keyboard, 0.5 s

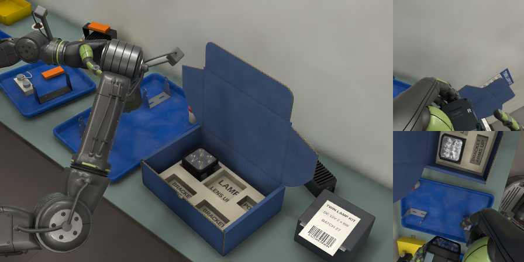R -154 685 896, -28 32 91, 13 95 -30, 63, tips 15 -6 125, 15 100 125, 6 44 74, -10 40 66, -21 39 60. L -178 689 956, 65 5 -76, -76 -5 -65, 57, tips 15 -11 125, 21 -82 125, 4 -84 125, -13 -84 122, -28 -79 109. Base. Camera 913, 0 68 73, 100 -1 0

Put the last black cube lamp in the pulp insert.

R> a30 r13 s5 i10 e1 j11 x1 L> a27 r6 w8 k17 q2 l12 x15
